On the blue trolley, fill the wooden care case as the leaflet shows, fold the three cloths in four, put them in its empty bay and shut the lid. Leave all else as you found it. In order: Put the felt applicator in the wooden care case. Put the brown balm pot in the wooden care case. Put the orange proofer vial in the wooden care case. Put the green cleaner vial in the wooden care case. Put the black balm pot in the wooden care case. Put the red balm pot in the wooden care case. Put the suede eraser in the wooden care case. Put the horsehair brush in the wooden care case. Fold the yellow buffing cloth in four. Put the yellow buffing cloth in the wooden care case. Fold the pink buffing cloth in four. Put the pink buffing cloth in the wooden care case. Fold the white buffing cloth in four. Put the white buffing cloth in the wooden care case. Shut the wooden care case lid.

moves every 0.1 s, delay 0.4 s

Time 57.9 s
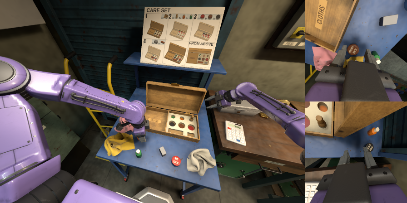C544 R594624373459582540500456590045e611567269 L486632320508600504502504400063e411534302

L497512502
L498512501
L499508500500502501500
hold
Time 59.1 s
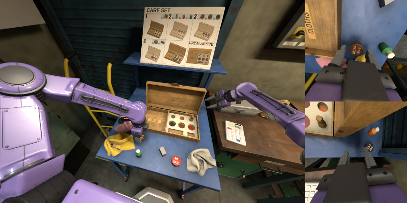C544 R594624373459582540500456590045e611567268 L483638322500600500476500403063e414538306

L500511499
L500512499
L500510500
L500507500
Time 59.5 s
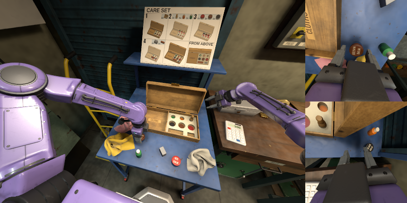C544 R594624373459582540500456590045e611567268 L483640322500600500476500403062e414539307

L500504500
hold
hold
L500500500500500500493
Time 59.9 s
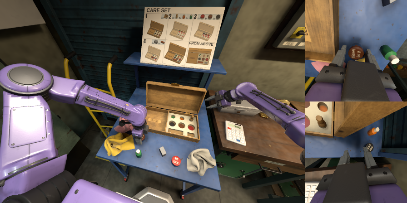C544 R594624373459582540500456590045e611567268 L483644322500600500476500403060e416540309

hold
L500500499500500500493
hold
L500500500500500500493
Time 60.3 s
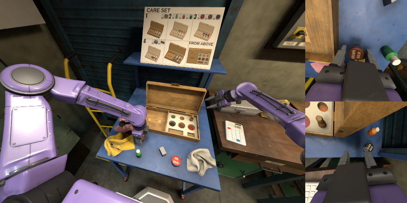C544 R594624373459582540500456590045e611567268 L483644322500600500476500403054e416540309

hold
hold
hold
L500491500500500500493e495499497
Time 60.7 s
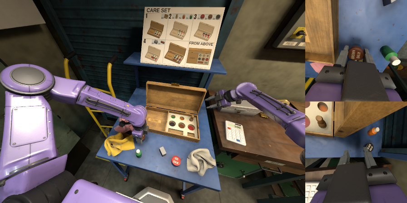C544 R594624373459582540500456590045e611567268 L483644322500600500476500403044e416540309

L500481500500500500504e491495493
L499468501e487490487
L496461503e484488484
L489463510
L481469518
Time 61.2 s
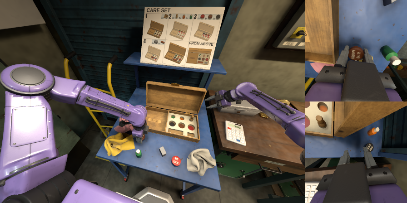C544 R594624373459582540500456590045e611567268 L483643322500600500476500403044e415540308

L472479527
L466485533
L463489536
L464490536e477513491
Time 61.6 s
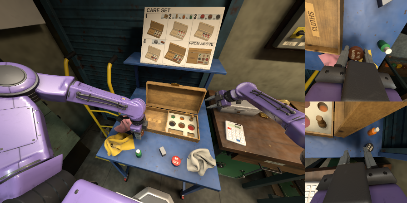C544 R594624373459582540500456590045e611567269 L481631324501600500476500403044e408537303

L469491530e482512493
L476493523
L485496514
L493498507
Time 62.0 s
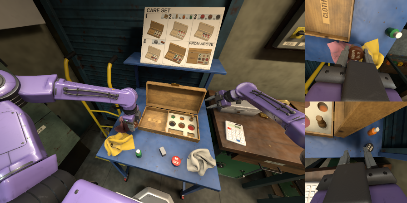C544 R594624373459582540500456590045e611567268 L470626335501600499476499403044e400540298

hold
hold
hold
B504500500
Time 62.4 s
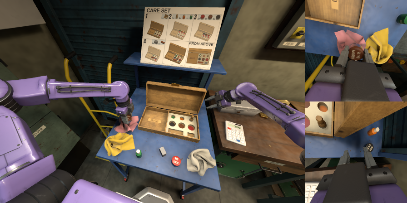C544 R594625373459582540500456590045e611567268 L462624342501600499476499403044e396543297

B517500500
B533500500
B544500501
B545500501
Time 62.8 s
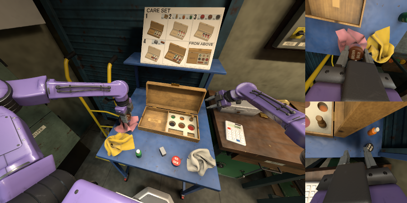C544 R594624373459582540500456590045e611567269 L462624342500600500476500403044e396543297

R500502502500499500500 B537500500
R499497497 B521500500
hold
hold
